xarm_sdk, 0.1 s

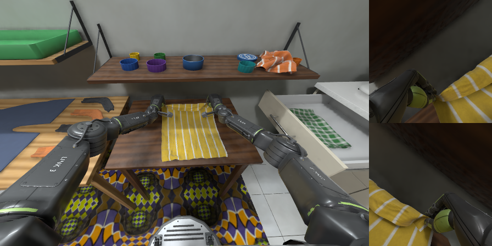R 778 -186 847, 70 9 -71, 70 9 71, 0, tips 14 36 125, 22 49 125, 4 51 126, -13 48 122, -27 49 110. L 788 116 843, 69 -10 -72, -71 10 -70, 0, tips 13 -39 125, 22 -49 125, 4 -50 125, -13 -47 122, -27 -49 109. Base. Head -2 45. Camera 106 -3 1335, 70 -2 -71, -3 -100 0
right.set_servo_cartesian([778.3, -185.9, 847.0, 135.1, 0.2, 97.4])
right.set_gripper_position(0)
right.move_thumb(14.4, 36.1, 125.0)
right.move_index(21.9, 49.5, 125.4)
right.move_middle(4.5, 50.8, 126.2)
right.move_ring(-12.6, 47.7, 121.9)
right.move_little(-27.3, 48.6, 109.5)
left.set_servo_cartesian([787.5, 115.8, 842.9, -135.9, 0.0, -98.1])
left.set_gripper_position(0)
left.move_thumb(13.2, -39.2, 125.0)
left.move_index(22.2, -49.2, 125.3)
left.move_middle(4.3, -49.9, 124.6)
left.move_ring(-12.9, -47.2, 121.7)
left.move_little(-27.5, -49.1, 109.2)
base.move(0.0, 0.0, 0.0)
head.move(-2.0, 45.0)

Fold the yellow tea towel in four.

right.set_servo_cartesian([777.8, -186.2, 847.1, 135.1, 0.2, 97.4])
right.move_thumb(19.6, 71.4, 107.8)
right.move_index(18.4, 29.7, 115.7)
right.move_middle(5.3, 40.3, 119.7)
right.move_ring(-12.5, 47.1, 121.6)
right.move_little(-27.5, 49.0, 109.5)
left.set_servo_cartesian([786.1, 115.6, 843.2, -135.9, 0.0, -98.1])
left.move_thumb(19.5, -75.2, 106.8)
left.move_index(18.9, -30.8, 116.5)
left.move_middle(4.9, -41.5, 120.2)
left.move_ring(-12.9, -47.4, 121.7)
left.move_little(-27.7, -49.8, 109.1)
